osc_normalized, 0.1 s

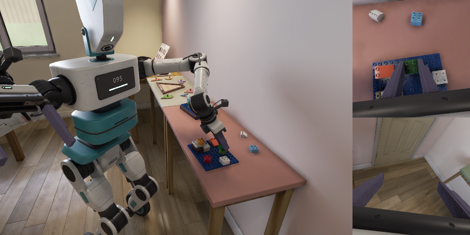R 357 -409 317, 82 -6 -56, 14 -94 31, 128. L 556 195 48, 31 40 -87, 79 -61 0, 30. Base. Camera 775 -547 554, -48 76 -44, 85 53 0

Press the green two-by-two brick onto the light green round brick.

[0.000, 0.000, 0.000, 0.000, 0.000, 0.000, -1.00, 0.000, 0.000, 0.000, 0.000, 0.000, 0.000, 0.72, 0.000, 0.000, 0.000]
